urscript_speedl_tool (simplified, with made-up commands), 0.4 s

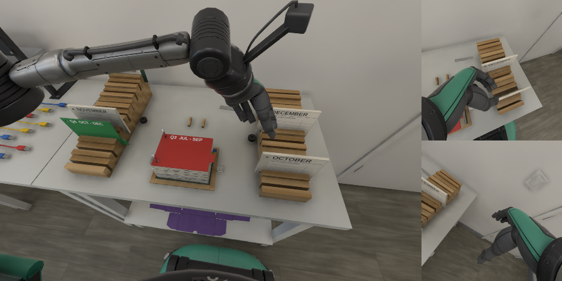R 447 206 202, -1 100 1, 13 -1 99, 96, tips 15 -12 123, 21 106 124, 4 106 125, -13 107 122, -28 104 102. L 122 284 241, 48 78 -39, -17 -36 -92, 17, tips 15 -31 125, 24 -63 125, 6 -62 125, -10 -40 66, -21 -39 59. Base. Head 8 45. Camera 464, -2 80 60, 100 2 0

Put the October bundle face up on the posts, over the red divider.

right: speedl(in_tool([0.000, 0.000, 0.000, 0.00, 0.00, 0.00]), a=5)
right: rq_move(0)
right: set_thumb([0.000, 0.000, 0.000])
right: set_index([0.000, 0.000, 0.000])
right: set_middle([0.000, 0.000, 0.000])
right: set_ring([0.000, 0.000, 0.000])
right: set_little([0.000, 0.000, 0.000])
left: speedl(in_tool([0.118, 0.038, 0.120, 0.70, -0.06, 0.22]), a=5)
left: rq_move(210)
left: set_thumb([0.000, 0.000, 0.000])
left: set_index([0.000, 0.000, 0.000])
left: set_middle([0.000, 0.000, 0.000])
left: set_ring([0.000, 0.000, 0.000])
left: set_little([0.000, 0.000, 0.000])
set_base([0.000, 0.000, 0.000])
set_head([0.00, 0.00])
